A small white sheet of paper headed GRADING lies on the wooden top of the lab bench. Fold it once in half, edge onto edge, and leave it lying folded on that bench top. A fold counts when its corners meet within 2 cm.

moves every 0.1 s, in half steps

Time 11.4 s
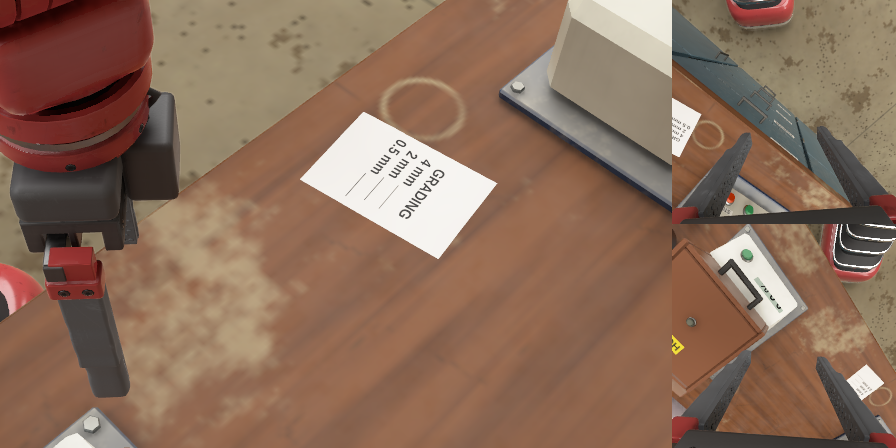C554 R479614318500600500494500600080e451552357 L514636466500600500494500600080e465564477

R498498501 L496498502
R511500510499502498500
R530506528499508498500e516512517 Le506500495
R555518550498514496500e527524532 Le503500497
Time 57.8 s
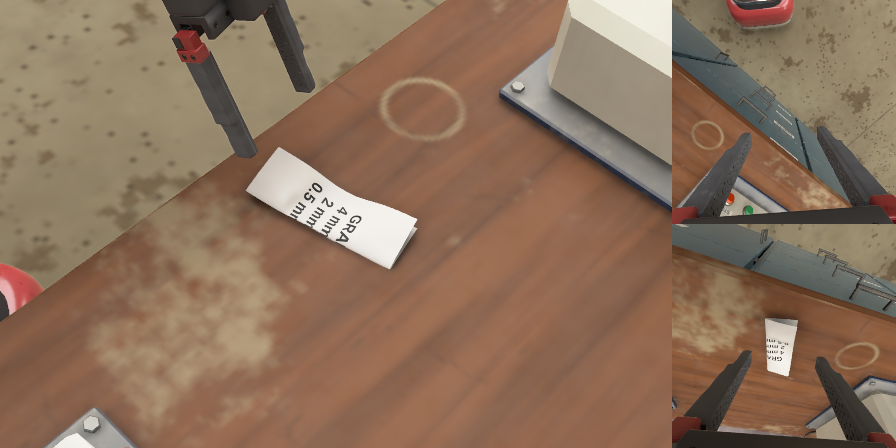C554 R498659392536591478553500585078e437611377 L514636466500600500494500600080e465563477

hold
hold
hold
hold
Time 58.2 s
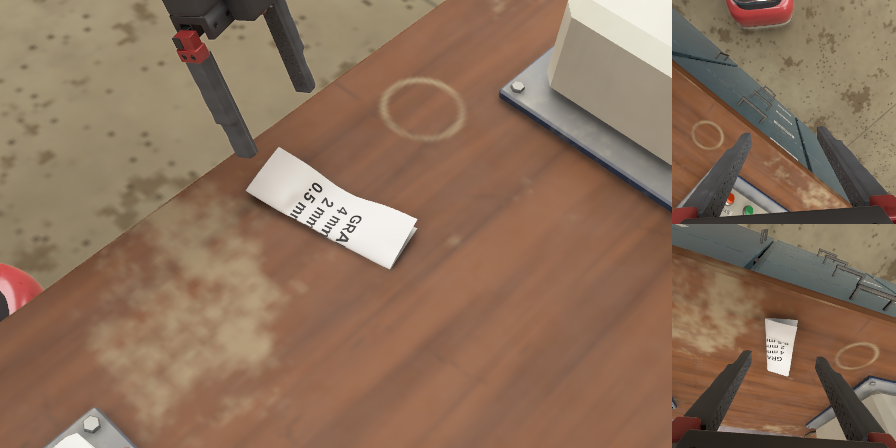C554 R498659392536591478553500585078e437611377 L514636466500600500494500600080e465563477

done
